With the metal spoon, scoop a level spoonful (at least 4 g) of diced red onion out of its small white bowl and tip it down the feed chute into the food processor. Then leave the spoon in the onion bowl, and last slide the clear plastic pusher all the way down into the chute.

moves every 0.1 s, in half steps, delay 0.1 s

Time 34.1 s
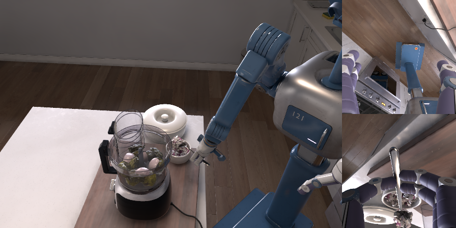C540 R529719440481595524434506425004t500488630i512508630m488508631e575589442 L584629327500600500435500576126t500575645i512426647m488426647e650576383

R488418473499502499500
R486412469
R483408469
R483410469
R483408466499498499500
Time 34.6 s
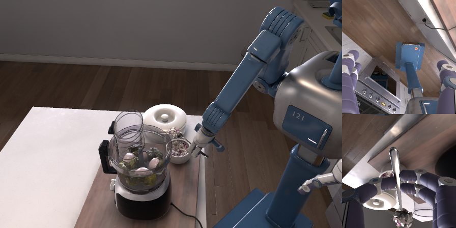C540 R525697433482595524433506426004t500488630i512508630m488508631e585581450 L584629327500600500435500576126t500575645i512426647m488426647e650576383

R483408466499496499500
R483408466500494500500
R482410467500492500500
R483408466499490499500
R483406466499488499500
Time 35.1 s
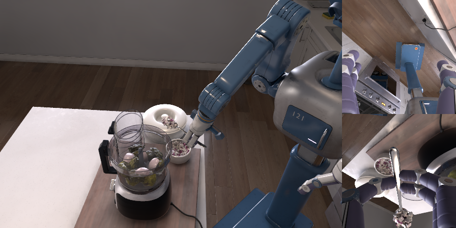C540 R519672423482596522437506422004t500488630i512508630m488508631e591576458 L584629326500600500435500576126t500575645i512426647m488426647e650576383

R485408467501486499500t500505497m500499500
R485408470501484499500
R483406472499480499500
R485410476499474499500
R486410480499470499500
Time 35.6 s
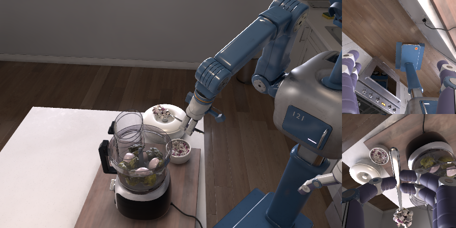C540 R515651415481596519448506415003t500488630i512509630m488509631e590575460 L584629326500600500435500576126t500575645i512426647m488426647e650576383

R485420487499466499500
R483434491499466499500
R482450496499464499500
R480462500500464500500
R476474501501466499500
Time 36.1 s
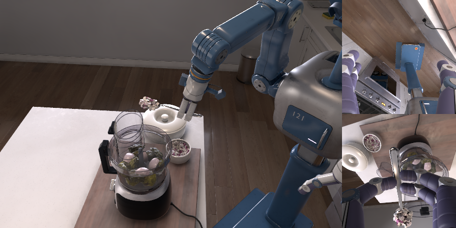C540 R509633412477597511480506402003t500488630i512509630m488509631e586574464 L584629326500600500435500576126t500575645i512426647m488426647e650576383

R473482501501466499500
R469494500499466499500
R467500498499470499500
R469504500500476500500
R473506498500480500500
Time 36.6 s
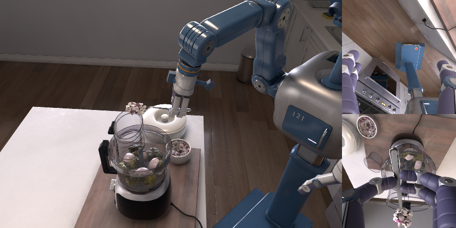C540 R501631411478597505505506400004t500488630i512509630m488509631e580575466 L584629327500600500435500576126t500575645i512426647m488426647e650576383

R480508497500484500500
R487504498499488501500
R496502501
hold
hold
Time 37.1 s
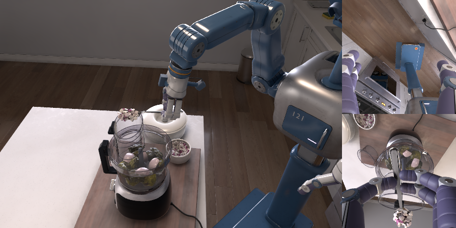C540 R496633410477597502516506401004t500488630i512509630m488509631e575577466 L584629326500600500435500576126t500575645i512426647m488426647e650576383

hold
hold
hold
hold
hold
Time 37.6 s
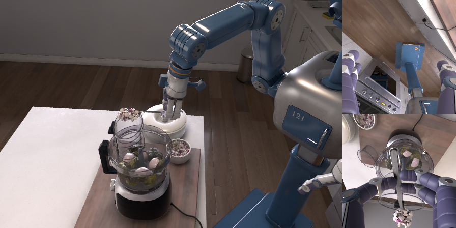C540 R496633410477597502516506401004t500488630i512509630m488509631e575577466 L584629326500600500435500576126t500575645i512426647m488426647e650576383

hold
hold
hold
hold
hold
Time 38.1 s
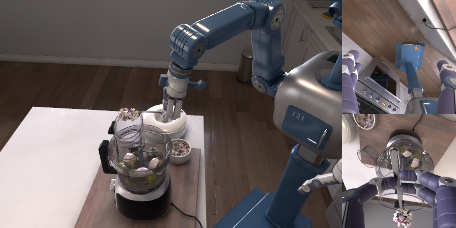C540 R496633410477597502516506401004t500488630i512509630m488509631e575577466 L584629326500600500435500576126t500575645i512426647m488426647e650576383

hold
hold
R504494504492500494500
R503492506483498488500
R500488511473498484500
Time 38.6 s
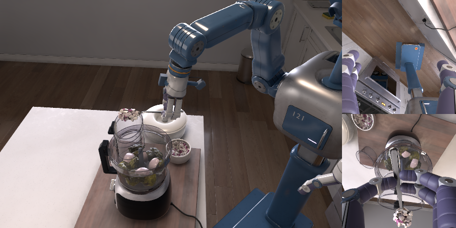C540 R496632409481598497516500401004t500488630i512509630m488509631e574577468 L584629326500600500435500576126t500575645i512426647m488426647e650576383

R498486513471498481500
R500486514469498480500
R500488511469498480500
R501488510468498481500
R501488510468498481500
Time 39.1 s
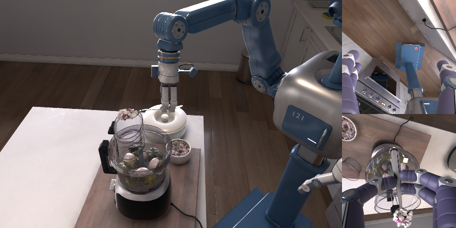C540 R495630411497596473516474405004t500488630i512509630m488509631e568577477 L584629327500600500435500576126t500575645i512426647m488426647e650576383

R501488510469498480500
R501488513469498480500
R500488511469498480500
R501488510468498481500
R501488510469498480500
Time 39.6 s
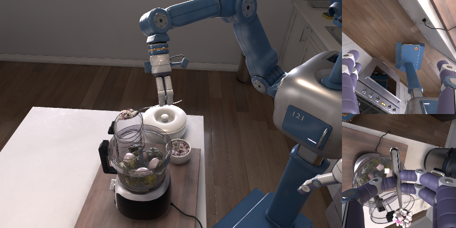C540 R495626412516582445510443418004t500488630i512509631m488509631e559581491 L584629327500600500435500576126t500575645i512426647m488426647e650576383

R503488511469498480500
R500490511471502478500
R497490511471506476500
R496488513472508477500
R497488511472508477500
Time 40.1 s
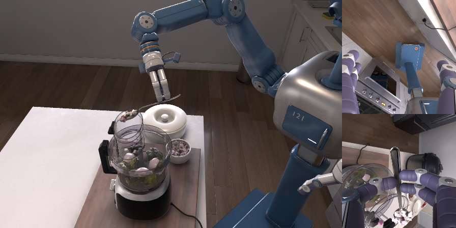C540 R494623413529561426495424436004t500488630i512509631m488509631e552586500 L584629327500600500435500576126t500575645i512426647m488426647e650576383

R497488511473508476500
R497490511473508476500
R497490511473508476500
R497490511473508476500
R497488511473508476500
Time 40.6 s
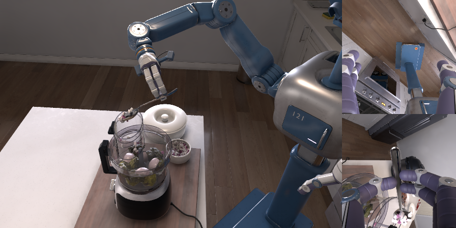C540 R492620414534534412474414456004t500488630i512509631m488509631e547592508 L584629326500600500435500576126t500575645i512426647m488426647e650576383

R497488511473508476500
R497488511473510476500
R497490511473510476500
R500490511476508479500
R500492511482506484500
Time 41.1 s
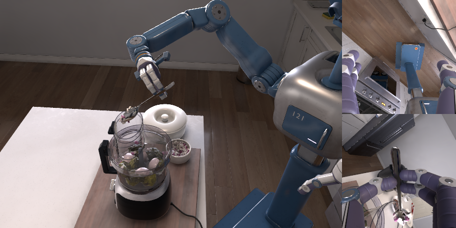C540 R491617414533508406455414477004t500488630i512509631m488509631e545597514 L584629326500600500435500576126t500575645i512426647m488426647e650576383

R501494510490504490500
hold
hold
hold
hold
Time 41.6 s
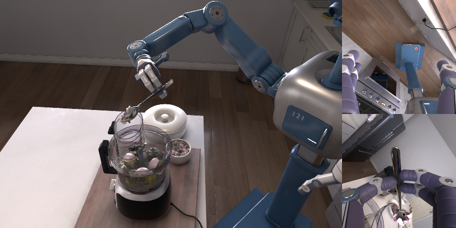C540 R490617415531500405450415483004t500488630i512509631m488509631e544599516 L584629326500600500435500576126t500575645i512426647m488426647e650576383

hold
R506498506
hold
hold
hold
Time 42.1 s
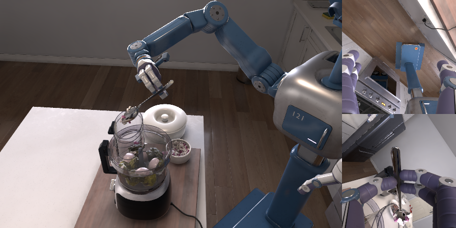C540 R491617414531500405450415483004t500488630i512509631m488509631e544599516 L584629327500600500435500576126t500575645i512426647m488426647e650576383

R508500506507498507500
R513502502514496514500
R517502497520494520500
R517504495522492523500
R517506495527492524500
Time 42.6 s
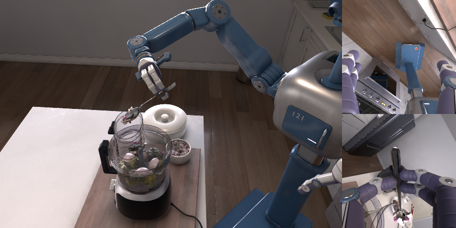C540 R493618413535516408462412470004t500488630i512509631m488509631e546595512 L584629327500600500435500576126t500575645i512426647m488426647e650576383

R517506497527492524500
R514504500528494526500
R511504503528494526500
R511502503528494526500
R513500504528492523500
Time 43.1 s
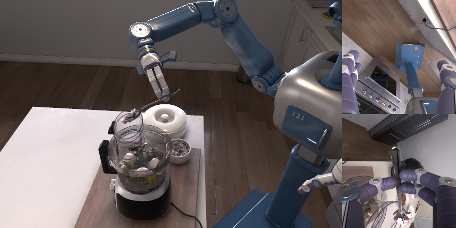C540 R495621412534546418485416447004t500488630i512509631m488509631e550589504 L584629327500600500435500576126t500575645i512426647m488426647e650576383

R522492512529492519500
R535482522530490513500
R553474540528490500500
R566474556526490486500
R561490569523494475500
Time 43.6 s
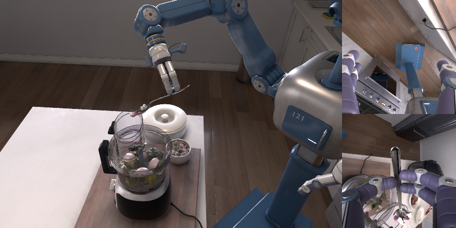C540 R504618417536566434496430429004t500488630i512509631m488509631e556584500 L584629326500600500435500576126t500575645i512426647m488426647e650576383

R546514573520498469500
R526546572522504468500
R509568569523508472500
R503584569524510473500
R505590568527510476500
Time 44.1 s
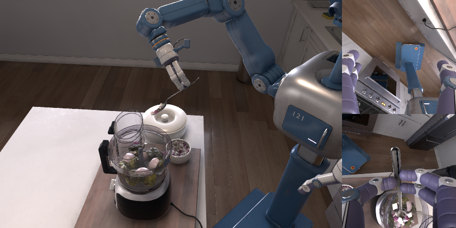C540 R511627434552566446480448417004t500488630i512509631m488509631e556586510 L584629327500600500435500576126t500575645i512426647m488426647e650576383

R511592565527508479500
R516590562527508482500
R521590561527506482500
R526590561528504483500
R530590560528504483500
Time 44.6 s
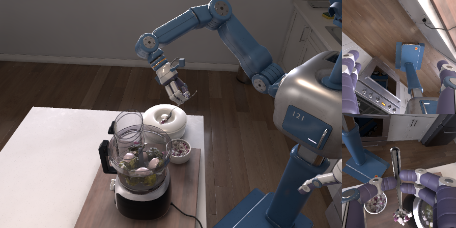C540 R514652448561567458467474409004t500488630i512509631m488509631e548598523 L584629327500600500435500576126t500575645i512426647m488426647e650576383

R535588556527504485500
R540588556527502488500
R545586554526500489500
R550588552526498492500
R555586544524498496500
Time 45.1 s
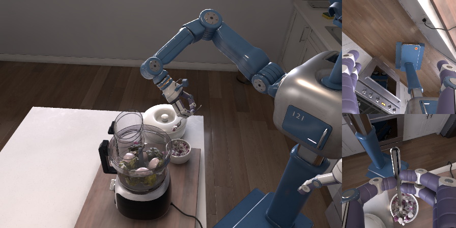C540 R523678461569568474464501407004t500488630i512509631m488509631e543617535 L584629327500600500435500576126t500575645i512426647m488426647e650576383

R559580520523498503500
R559570495518496513500
R553550465512494524500
R543534447507494530500
R535526452504494527500
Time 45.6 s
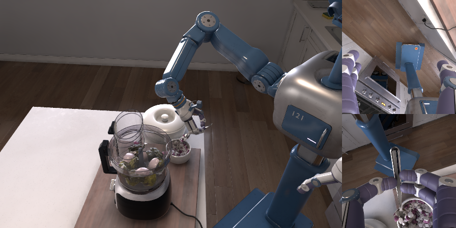C540 R534695457561578486467510406004t500488630i512509631m488509631e541615531 L584629327500600500435500576126t500575645i512426647m488426647e650576383

R527522468503494523500
R517512489
R507502504
hold
hold
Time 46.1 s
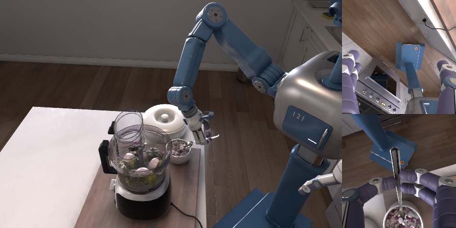C540 R538700449551585490470507405004t500488630i512509631m488509631e543600516 L584629327500600500435500576126t500575645i512426647m488426647e650576383

hold
hold
R504496510
R503496511
R503496511
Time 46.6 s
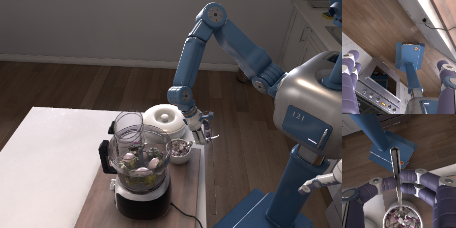C540 R537700449551585490469507405004t500488630i512509631m488509631e543600515 L584629326500600500435500576126t500575645i512426647m488426647e650576383

hold
hold
hold
R498512516
R491530520
R487542521
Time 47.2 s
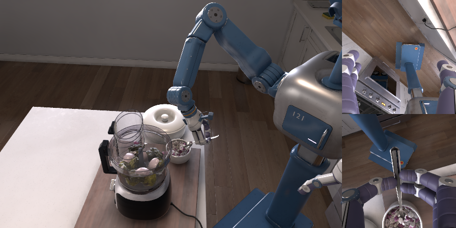C540 R537702449551585489469507405004t500488630i512509631m488509631e541602515 L584629326500600500435500576126t500575645i512426647m488426647e650576383

R484544521501500501500
R486542520504500507500
R487540518505500514500
R490540518510502521500
R493540518510502527500
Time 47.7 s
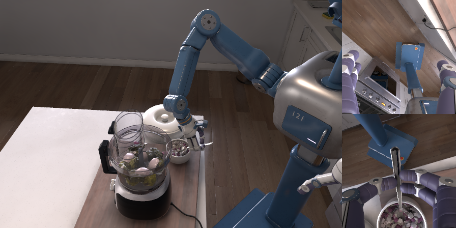C540 R532712451548587491470507405004t500488630i512509631m488509631e537605511 L584629327500600500435500576126t500575645i512426647m488426647e650576383

R497536517512500530500
R500530514512500530500
R504522513510500527500
R508514511507500521500
hold
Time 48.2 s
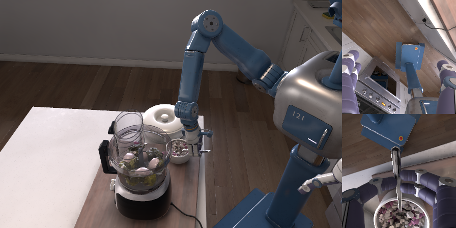C540 R530722451523597500468507406004t500488630i512509631m488509631e538600501 L584629326500600500435500576126t500575645i512426647m488426647e650576383

hold
R505500514t500504497i500496497
hold
hold
hold
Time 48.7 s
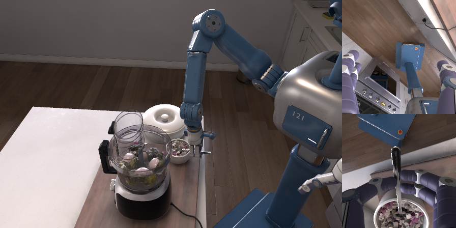C540 R530723451519598501467507406004t500488630i512509631m488508630e539600500 L584629327500600500435500576126t500575645i512426647m488426647e650576383

hold
hold
hold
hold
hold
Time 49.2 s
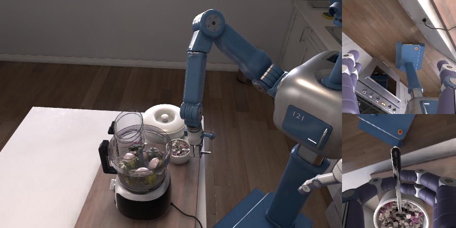C540 R530723451519598501467507406004t500488630i512509631m488508630e539600500 L584629327500600500435500576126t500575645i512426647m488426647e650576383

hold
hold
hold
Rt500503498i500496498m500500502
Rt500496506i500504506m500510510
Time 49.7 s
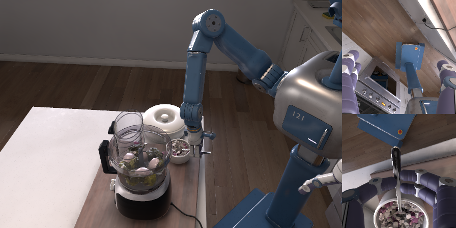C540 R530723451519598501467507406004t500488630i512509631m488508630e539600500 L584629327500600500435500576126t500575645i512426647m488426647e650576383

Rt500473518i500529518m500531519
Rt500450518i500542519m500552516
Rt500448509i500556508m500551506
Rt500462499i500540499
Rm500516496
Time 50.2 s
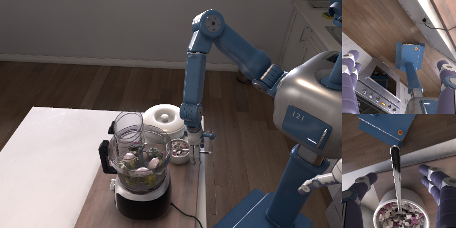C540 R530723451520598501467507406091t500444649i512550651m488556650e539600500 L584629326500600500435500576126t500575645i512426647m488426647e650576383

Rt500492498i500510498m500508498
Rt500496499i500504499m500505499
Rt500498499
hold
Rt500501500
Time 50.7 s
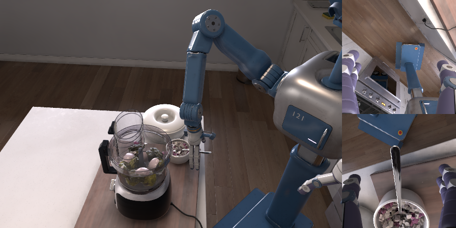C540 R530723451520598501467507406126t500424646i512574647m488574647e538600500 L584629326500600500435500576126t500575645i512426647m488426647e650576383

hold
hold
hold
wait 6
R494476511501498504500t500503500i500497500m500496500
R480454508500496508500t500510500i500493500m500493500
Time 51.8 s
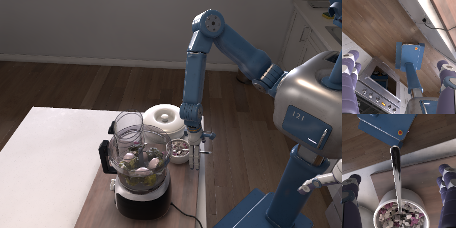C540 R530723451520598501467507406126t500425646i512574647m488574647e538600500 L584629327500600500435500576126t500575645i512426647m488426647e650576383

R456440504497490517500t500505502i500496501m500497501
R435438505497484525500t500502500i500497500m500497500
R424440508498482530500t500502499i500496499m500496499
R418440513500484534500t500501498i500497499m500497499
R416448523502486534500t500502499i500497499m500497499
